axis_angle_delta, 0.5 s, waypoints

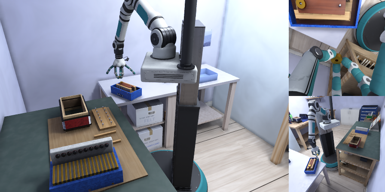R 407 -381 883, 0 1 -100, -6 100 1, 20, tips 0 -16 146, 112 -36 130, 11 15 147, -12 15 150, -110 -35 130. Base. Camera 36 1231 1510, 10 -89 -44, -99 -10 -1

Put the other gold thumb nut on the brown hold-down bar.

position: -6.3 -8.6 -6.4; rotation: -0.07 0.02 1.00 12.2; gripper: 0.5; thumb: 0.0 0.6 -0.3; index: 0.0 0.0 0.0; middle: -0.3 -0.4 -0.2; ring: 0.4 -0.7 -0.3; little: -0.2 0.0 -0.1
base: 0.0 0.0 0.0
